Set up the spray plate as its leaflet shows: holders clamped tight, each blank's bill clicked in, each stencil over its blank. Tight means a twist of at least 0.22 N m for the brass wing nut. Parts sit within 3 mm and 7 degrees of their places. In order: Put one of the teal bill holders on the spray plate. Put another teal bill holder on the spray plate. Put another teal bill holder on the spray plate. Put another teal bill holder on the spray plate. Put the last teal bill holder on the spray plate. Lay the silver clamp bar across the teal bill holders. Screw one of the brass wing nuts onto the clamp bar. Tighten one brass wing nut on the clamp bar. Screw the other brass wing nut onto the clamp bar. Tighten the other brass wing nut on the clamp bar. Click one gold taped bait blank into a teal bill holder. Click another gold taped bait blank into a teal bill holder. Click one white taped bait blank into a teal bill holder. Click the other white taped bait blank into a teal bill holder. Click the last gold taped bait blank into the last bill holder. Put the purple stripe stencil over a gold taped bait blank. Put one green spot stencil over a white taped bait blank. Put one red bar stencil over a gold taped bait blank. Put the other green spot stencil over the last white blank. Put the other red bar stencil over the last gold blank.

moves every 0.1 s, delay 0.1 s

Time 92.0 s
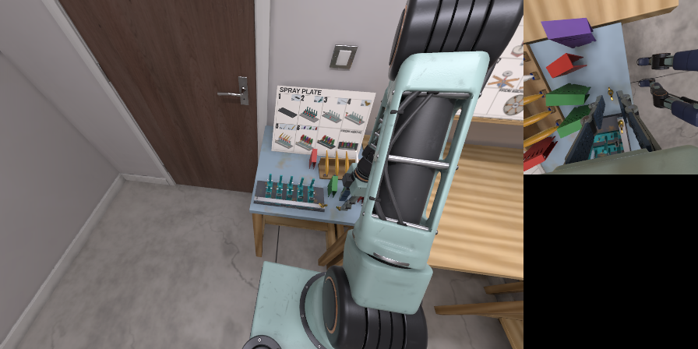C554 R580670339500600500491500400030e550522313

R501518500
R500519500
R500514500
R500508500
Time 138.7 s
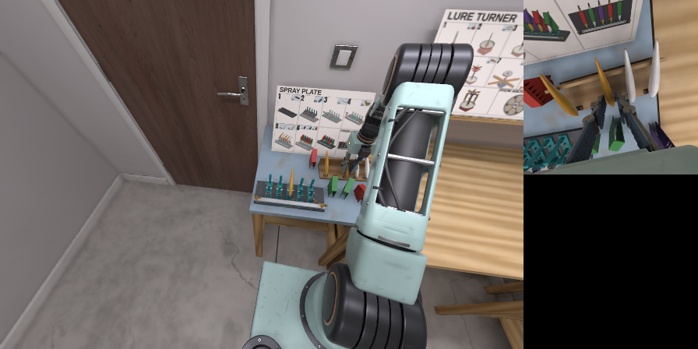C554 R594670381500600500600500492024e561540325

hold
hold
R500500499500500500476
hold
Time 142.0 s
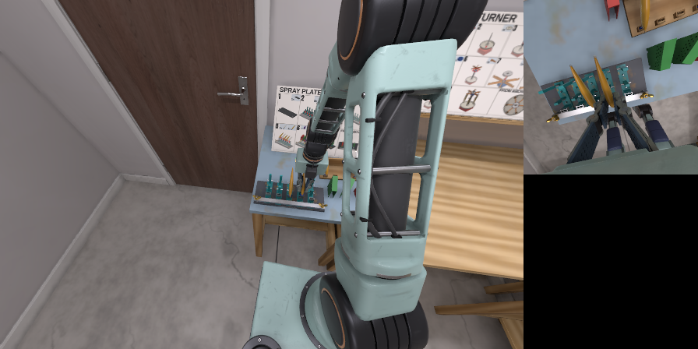C554 R540660351501600500599499485013e530515307

hold
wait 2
R500501500
R500503500500499501500
R500504500
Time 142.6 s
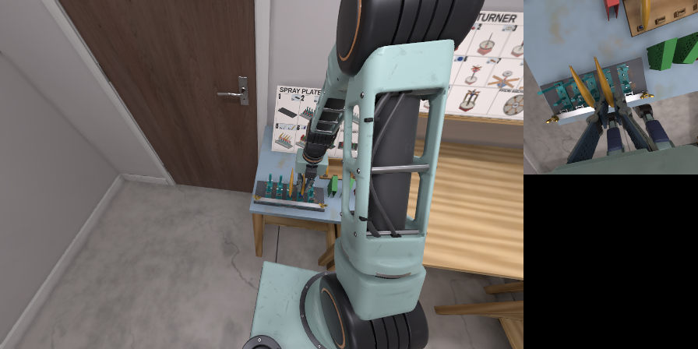C554 R540661351501600500599499485013e531516307

R500504500
R500504500
R500505500
R500505500
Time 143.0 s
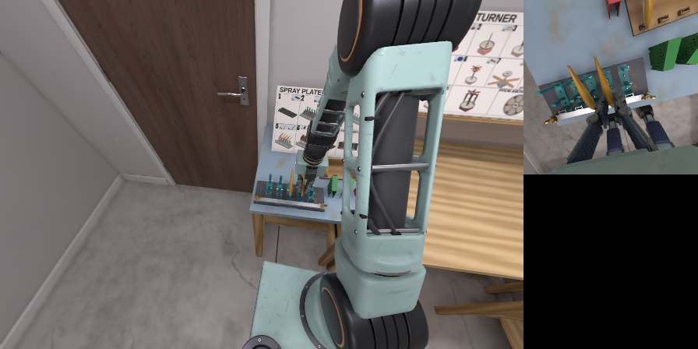C554 R540663352500600500599500486013e531517309

R500504500
R500504500
R500504500
R500503500
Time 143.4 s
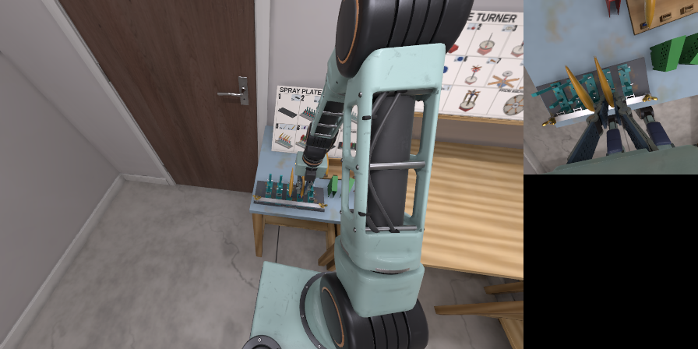C554 R540665352500600500599500486013e531518310

hold
hold
R500502500500500500514
R500501500500500500510
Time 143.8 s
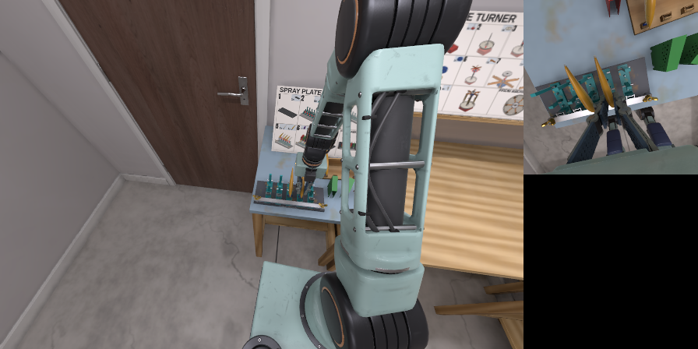C554 R540665352500600501599500486013e531518310

hold
hold
hold
hold
R500492500
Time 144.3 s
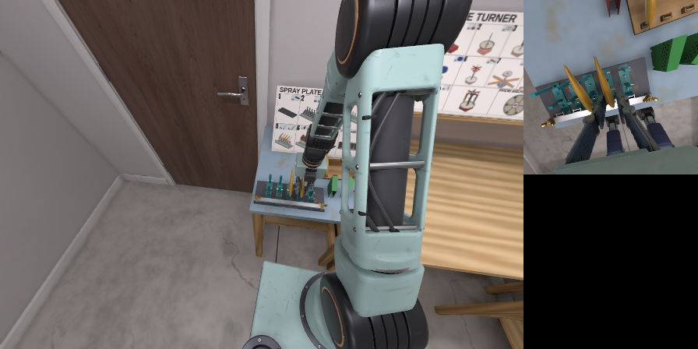C554 R540665351500600501599500486023e531518310

R500483500
R500472500
R501465500
R505467502
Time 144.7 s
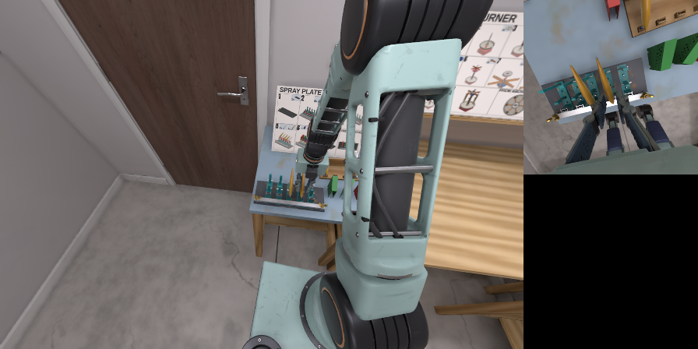C554 R540656352500600501599500486023e531512301

R512475505
R525487510499500500500
R537498514
R544504517500499500500
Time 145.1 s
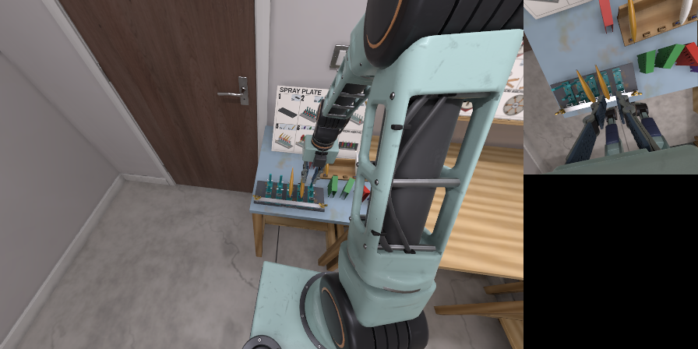C554 R548647355500600500599500486023e536510300

R546506517500499500500
R547506517500499500500
R546506517500499500500
R546506517
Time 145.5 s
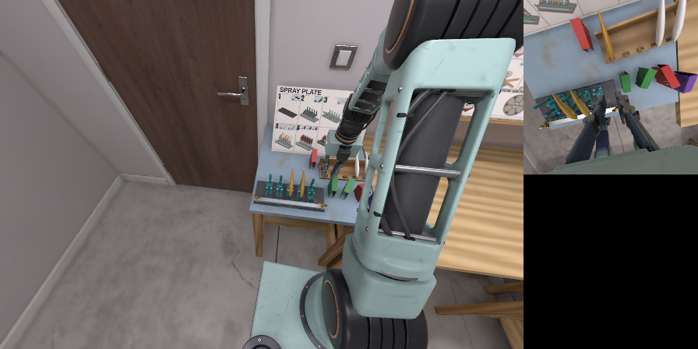C554 R568649362500600500599500487023e546516308

R546505517501498499500
R546505517e520518515
R546506517
R546506518500499500500
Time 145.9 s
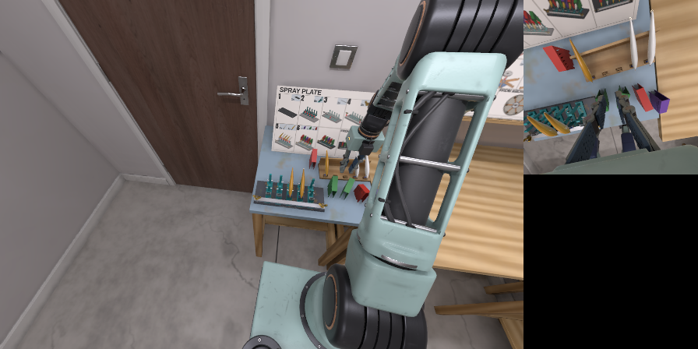C554 R588651369500600500599500489023e555524314

R547505517
R545506516501499499500
R541506516
R531508512
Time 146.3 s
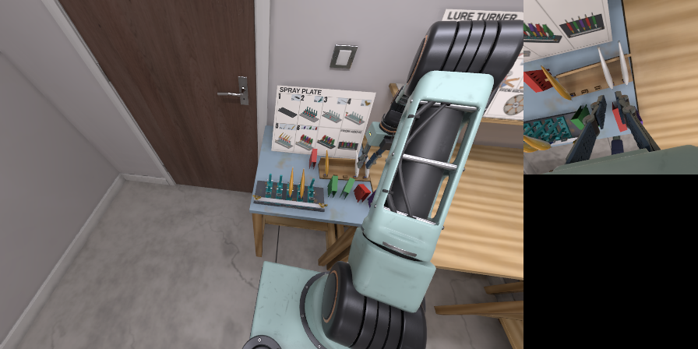C554 R606654375499600499600500491023e564532318

R522509508
R510507504
R502505502
hold
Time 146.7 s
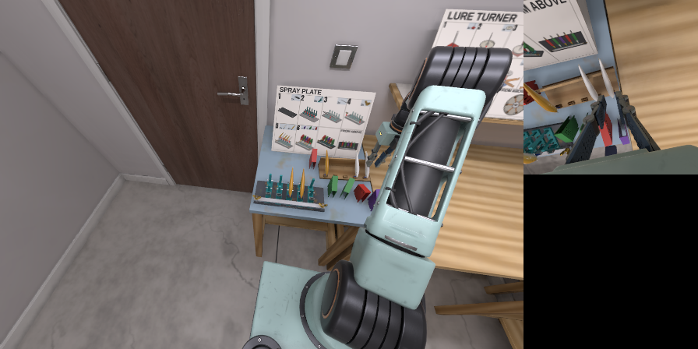C554 R616657379500600499600500491023e570540321

hold
hold
R500509499
R501518499501499500500
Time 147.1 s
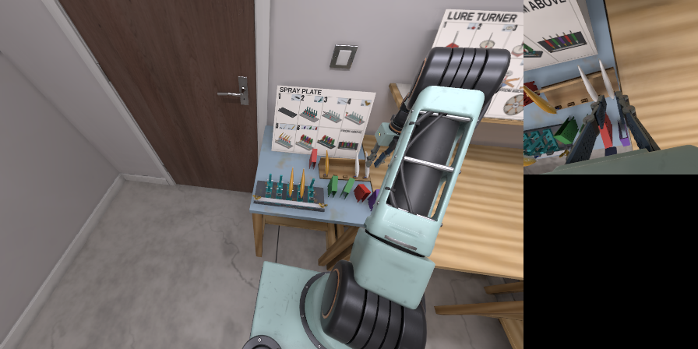C554 R616658379500600500600500491023e570540321

R501526500
R500527500
R500521500
R500511500
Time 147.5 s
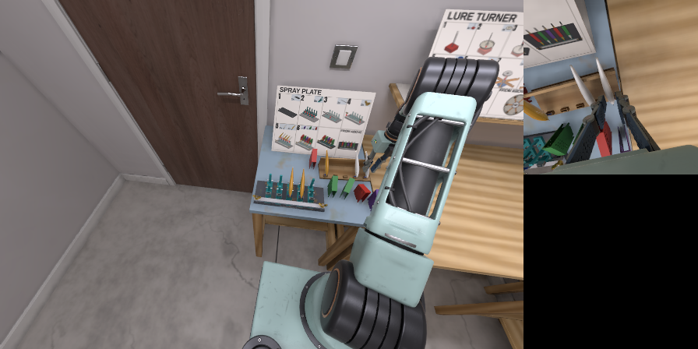C554 R616669379500600500600500492023e573546324

R500504500
hold
hold
R500500500500500500477
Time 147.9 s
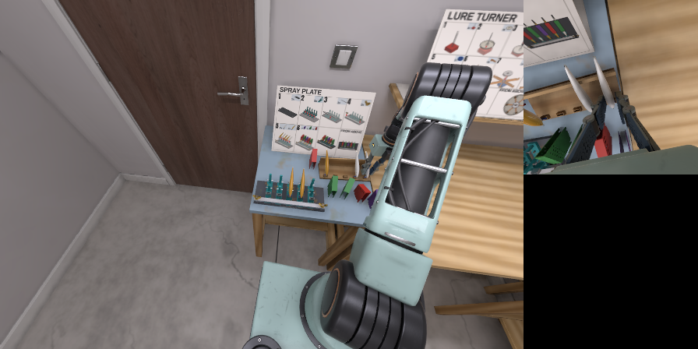C554 R616671379500600501600500492023e573547324

hold
hold
hold
hold
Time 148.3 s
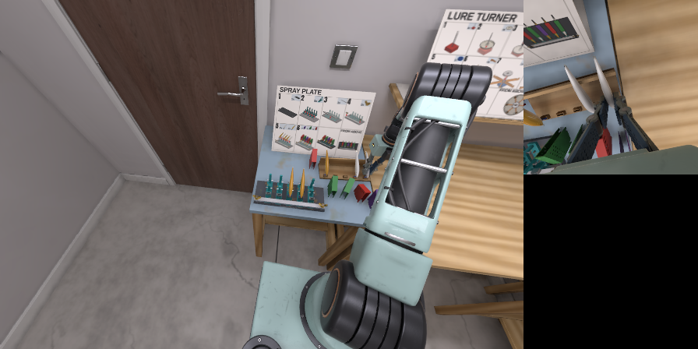C554 R616671379500600501600500492013e573547324

hold
hold
hold
R500494500
R500488500
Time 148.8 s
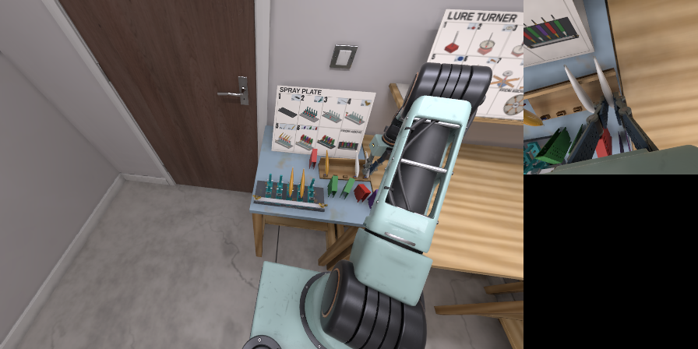C554 R616671379500600501600500492013e573547324

R500481500
R499476500
R498469499
R496466497
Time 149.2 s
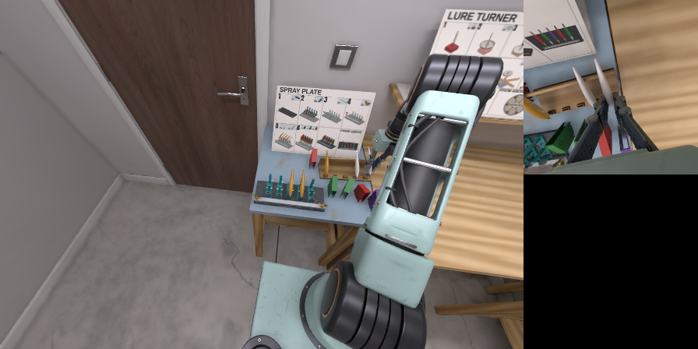C554 R616661379500600501600500492013e571540321

R489470494499501500500
R479477491
R468487487
R461494482500501500500
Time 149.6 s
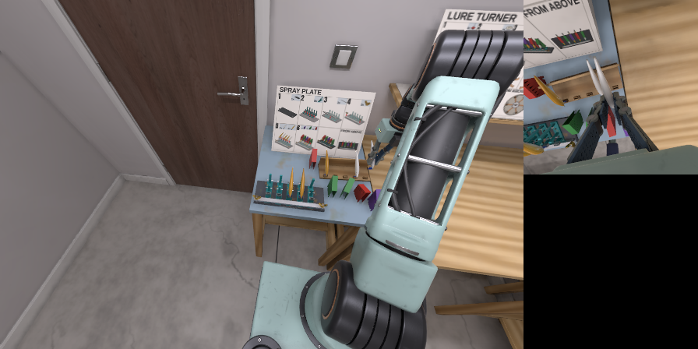C554 R609649376501600501600499491013e564529316

R457499480
R455502480499501500500e474481490
R455504480499502501500e474484491
R455504480499502501500
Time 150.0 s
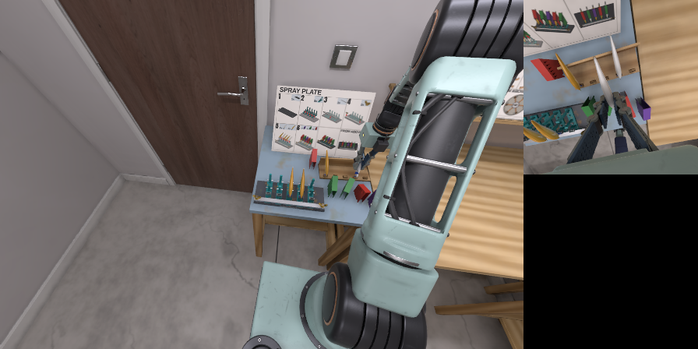C554 R590650367501600501599499489013e553520311

R456503479
R455503480499501500500
R454504480499502500500
R456505480
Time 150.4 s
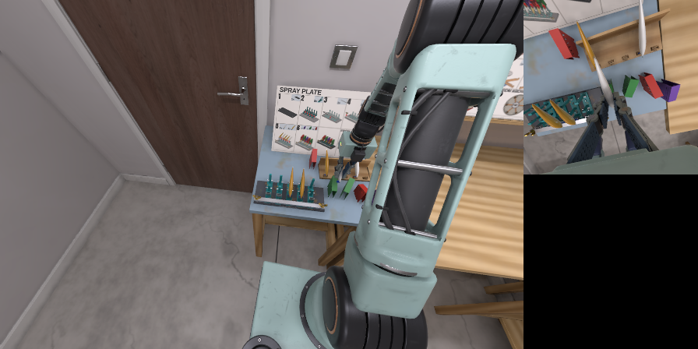C554 R570651359501600500599499487013e543515306

R458509481
R462513483500501501500
R474516488
R486517493
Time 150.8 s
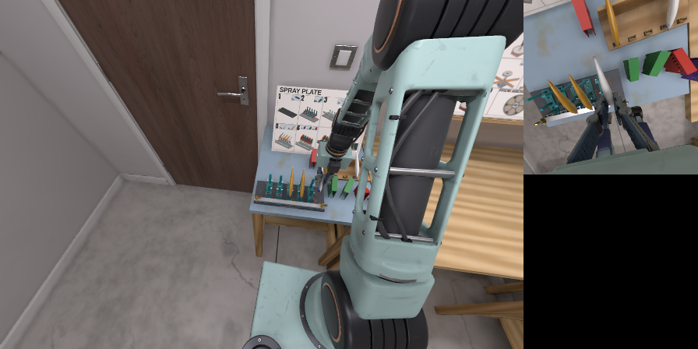C554 R553656351501600500599499485013e536513304

R495513497
R499506500
hold
hold
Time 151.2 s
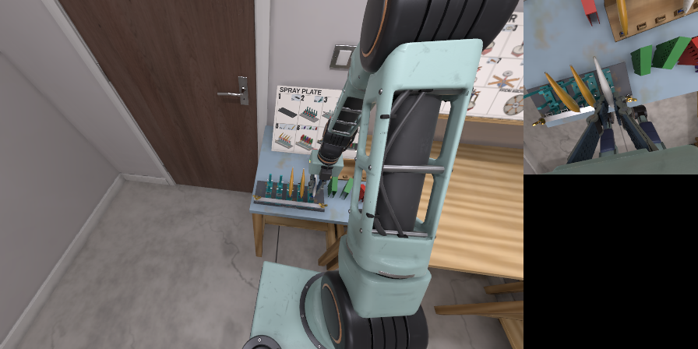C554 R551660350500600500599500485013e536515307

R500500500
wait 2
R500501500
R500503500
R500504500
R500504500500501500500
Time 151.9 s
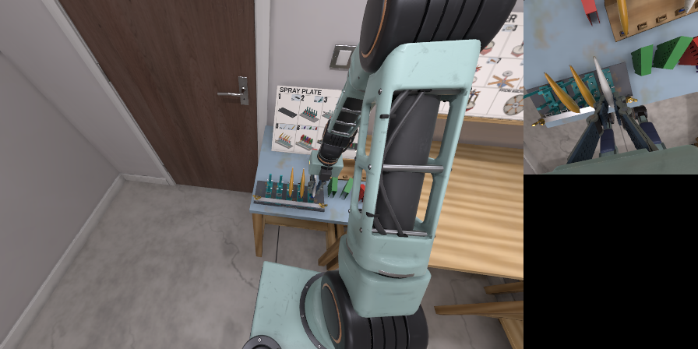C554 R550661350500600500599500485013e537515307

R500505500
R500505500
R500504500
R500504500
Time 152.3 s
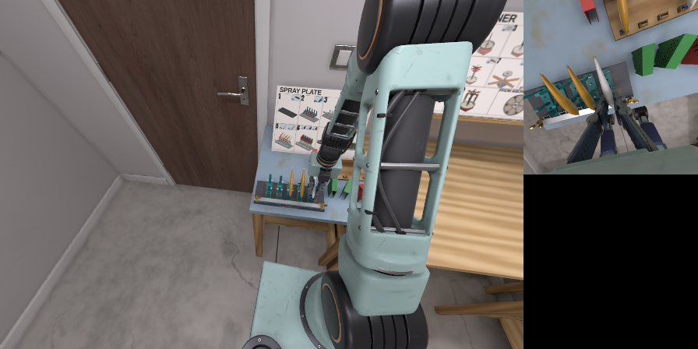C554 R550663350500600500599500484013e537517309

R500505500
R500505500
R500503500
hold
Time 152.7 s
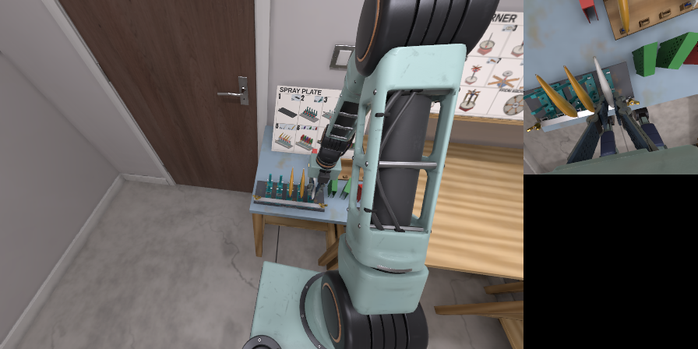C554 R551665350500600500599500484013e537518310

hold
R499501500499500500514
R500501500499500500509
hold
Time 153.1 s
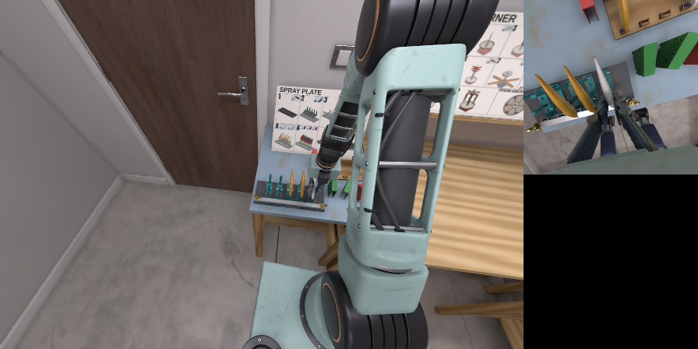C554 R550665350501600500599500484018e537518310

hold
hold
hold
hold
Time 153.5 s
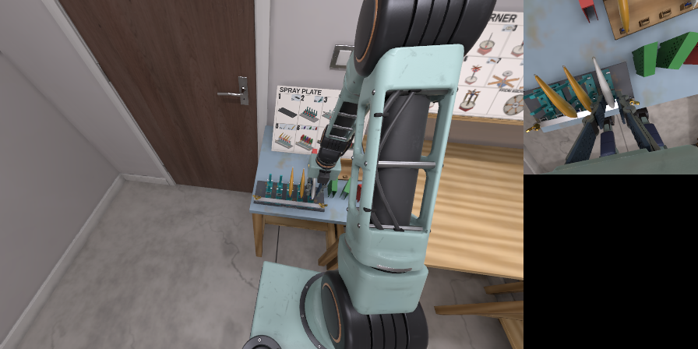C554 R551665350500600500599500484022e537518310

hold
R499492500
R499483500
R500473500
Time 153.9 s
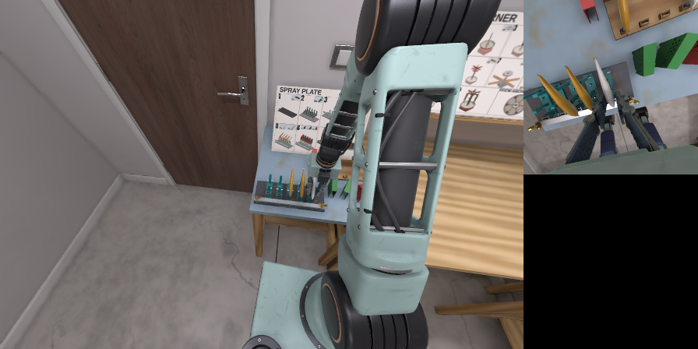C554 R550662350500600500599500484022e536516308

R502468500
R508472505
R518481510499499500500
R530492517
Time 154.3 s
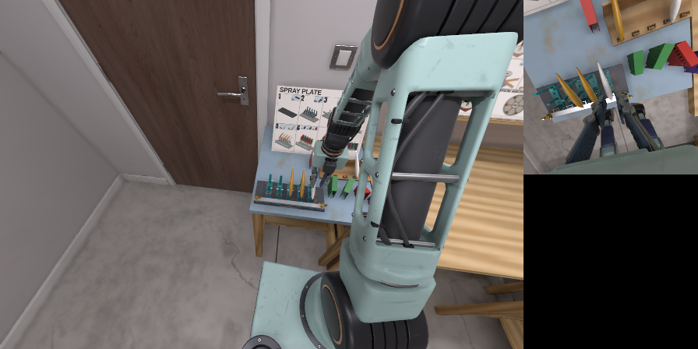C554 R554650352500600500599500485022e537511301

R538501522500498500506
R542506524
R543506524500498500500
R544505524
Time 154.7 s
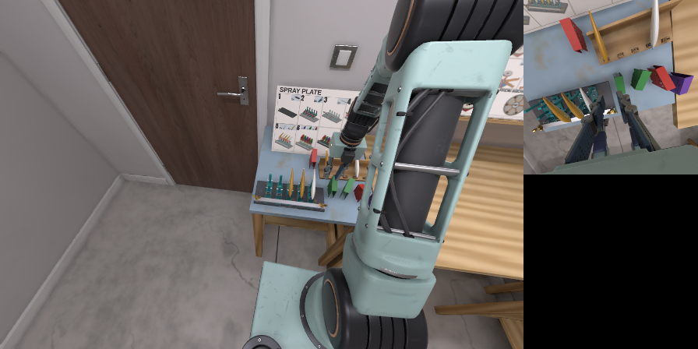C554 R572651362500600499599500487028e546517308

R544506524501498500500
R543506524501498500500
R542506524501498499500
R542505524
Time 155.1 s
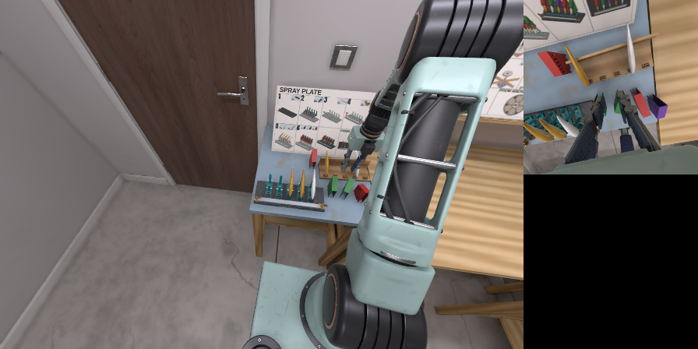C554 R591654372500600499600500490028e556526316

R539506522501499499500
R530508517
R520509511500499500500
R509507506
